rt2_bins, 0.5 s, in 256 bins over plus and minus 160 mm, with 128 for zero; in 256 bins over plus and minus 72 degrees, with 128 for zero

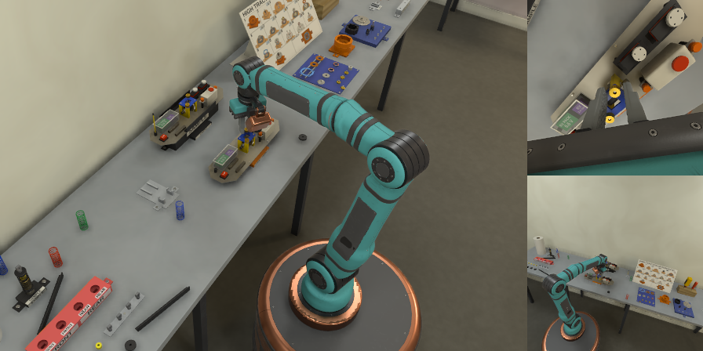R 417 -274 945, 0 0 -100, -81 -59 -1, 24. Camera 201 1031 2125, 8 -68 -73, -98 -17 6

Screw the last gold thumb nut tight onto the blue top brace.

0 128 128 128 128 128 126 231
